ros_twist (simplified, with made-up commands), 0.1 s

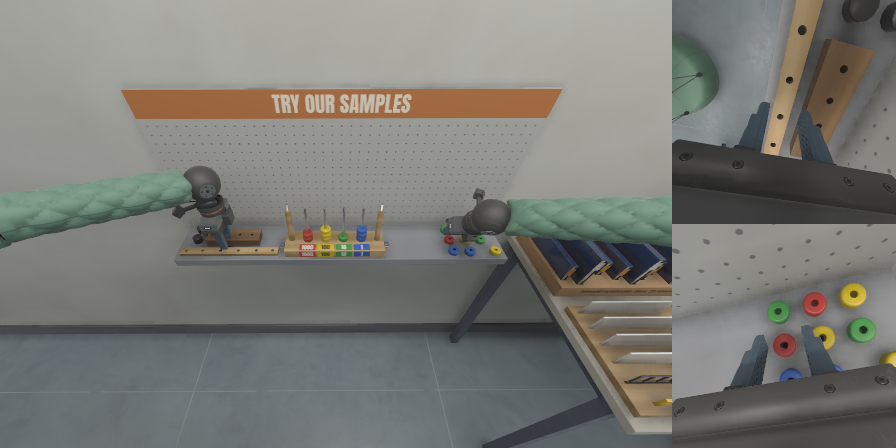R 747 -379 49, 57 0 -82, 0 -100 0, 41. L 705 327 60, 0 0 -100, 100 0 0, 34. Base. Head 0 44. Camera 145 -1 671, 72 -1 -70, -1 -100 0

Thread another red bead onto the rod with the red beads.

right_twist: {linear: {x: -0.001, y: -0.002, z: -0.085}, angular: {x: 0.00, y: 0.00, z: 0.00}}
right_gripper: {position: 0.041}
left_twist: {linear: {x: 0.000, y: 0.000, z: 0.000}, angular: {x: 0.00, y: 0.00, z: 0.00}}
left_gripper: {position: 0.034}
cmd_vel: {linear: {x: 0.000, y: 0.000}, angular: {z: 0.00}}
head: {pan: 0.00, tilt: 0.00}
